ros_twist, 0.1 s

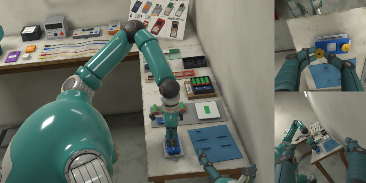R 442 -342 282, 31 95 -7, 85 -31 -42, 126, tips 0 -75 146, 12 74 147, -12 74 147. L 407 43 71, -1 -2 -100, 39 92 -2, 17, tips 0 17 145, 12 -18 146, -12 -16 146. Base. Camera 100 -1040 995, 15 84 -52, 97 -24 -11

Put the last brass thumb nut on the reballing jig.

right_twist: {linear: {x: 0.000, y: 0.000, z: 0.000}, angular: {x: 0.00, y: 0.00, z: 0.00}}
right_gripper: {position: 0.126}
right_thumb: {thumb_x: 0.000, thumb_y: 0.000, thumb_z: 0.000}
right_index: {index_x: 0.000, index_y: 0.000, index_z: 0.000}
right_middle: {middle_x: 0.000, middle_y: 0.000, middle_z: 0.000}
left_twist: {linear: {x: 0.007, y: -0.002, z: -0.027}, angular: {x: 0.01, y: -0.02, z: 0.61}}
left_gripper: {position: 0.002}
left_thumb: {thumb_x: 0.000, thumb_y: 0.000, thumb_z: 0.000}
left_index: {index_x: 0.000, index_y: 0.000, index_z: 0.000}
left_middle: {middle_x: 0.000, middle_y: 0.000, middle_z: 0.000}
cmd_vel: {linear: {x: 0.000, y: 0.000}, angular: {z: 0.00}}
